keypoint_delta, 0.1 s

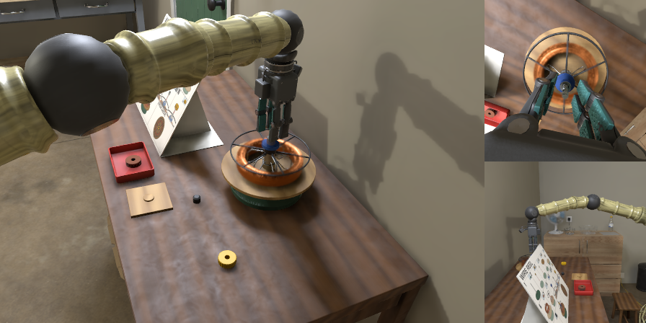R 93 517 826, 0 100 0, 53 0 -85, 38. Camera 697, 2 60 80, 100 -4 0

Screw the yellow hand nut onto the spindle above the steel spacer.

R496465488493500513506500488
